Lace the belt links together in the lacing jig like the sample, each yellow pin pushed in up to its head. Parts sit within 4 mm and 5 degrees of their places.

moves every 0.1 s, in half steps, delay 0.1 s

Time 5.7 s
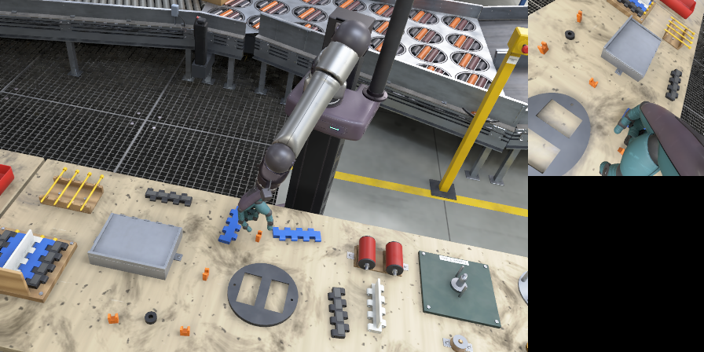C543 R524752462535592482408537511029t515516624i515577625m506544575r490540566l478539560e567636528

R623512397486474530500
R631510405484474528500
R636506413482474524500
R640500423480472522500
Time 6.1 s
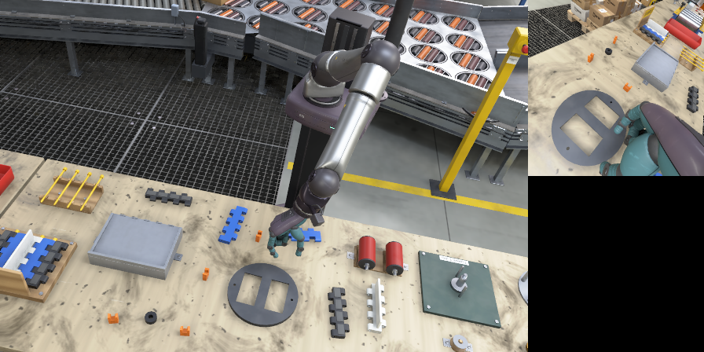C543 R544754444521596480402521494029t515516624i515577625m506544575r490540566l478539560e587645523

R642496431480474520500
R640496439480474518500
R632500449482476514500
R614512457484480512500
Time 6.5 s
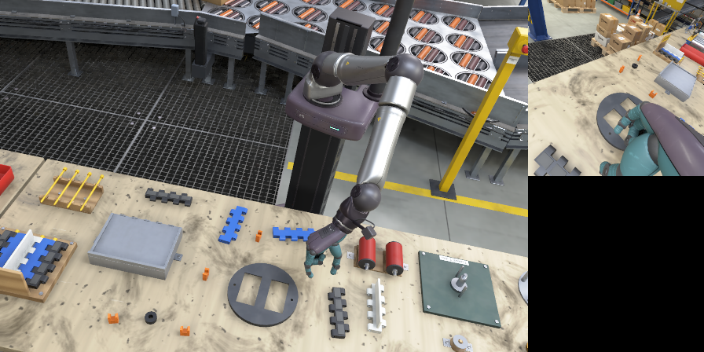C543 R567754432514595472403507478029t515516624i515577625m506544575r490540566l478539560e606653525

R590528468486484508500
R560548480490490506500
R536558490
R516560496496496502500
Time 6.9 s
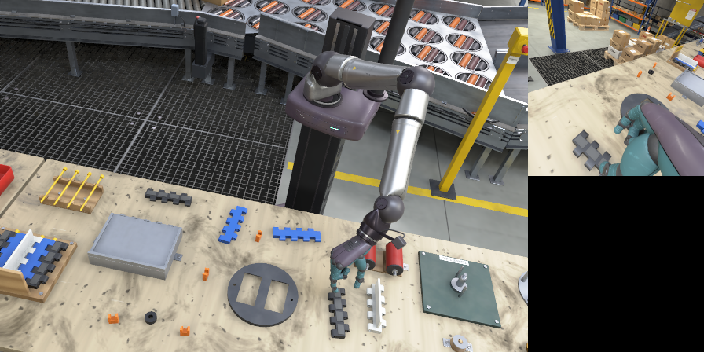C543 R582760426512593466405501469029t515516624i515577625m506544575r490540566l478539560e617662527

R506554500498498500500
R502540502
R500524504
R498512504
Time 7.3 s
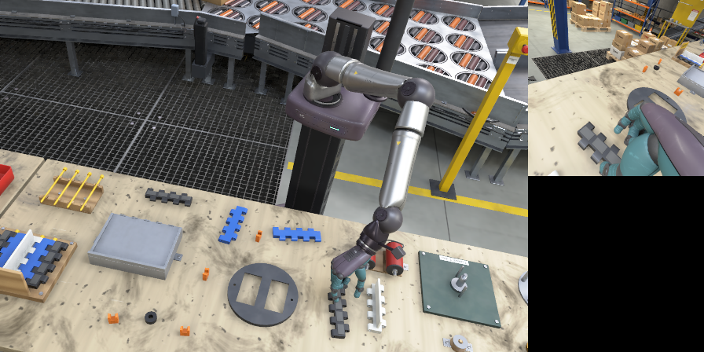C543 R584768425512593466405500468029t515516624i515577625m506544575r490540566l478539560e619670525

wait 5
R500496504
hold
hold
hold
